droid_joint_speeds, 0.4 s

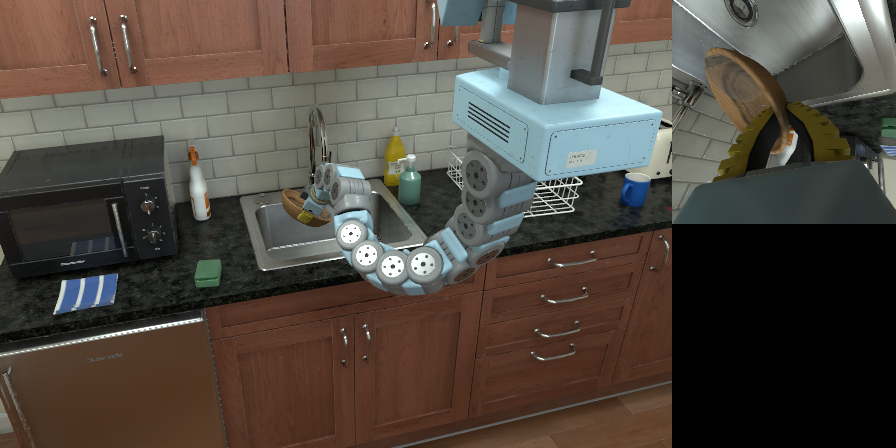R joints -14 9 -29 28 -50 -31 -65, 691 299 106, 58 27 -77, -76 52 -39, 5. Torso joints 294. Base. Camera -823 586 922, 85 -22 -48, -26 -97 -2

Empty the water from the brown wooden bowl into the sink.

[-0.04, -0.01, 0.04, -0.01, 0.11, 0.06, 0.77, 1.00, -0.001, 0.000, 0.000, 0.000]
